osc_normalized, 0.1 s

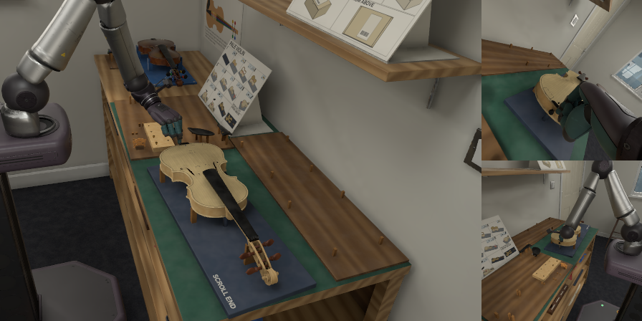R 478 -25 108, 21 -26 -94, 39 -86 33, 0, tips 21 45 81, 17 48 125, 6 44 74, -10 40 66, -23 39 60. Base. Camera 150 -1195 775, 37 77 -52, 92 -39 8

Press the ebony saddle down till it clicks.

[0.000, 0.000, 0.000, 0.000, 0.000, 0.000, 1.00, 0.000, 0.000, 0.000, 0.000, 0.000, 0.000, 0.000, 0.000, 0.000, 0.000, 0.000, 0.000, 0.000, 0.000, 0.000, 0.000, 0.000, 0.000]
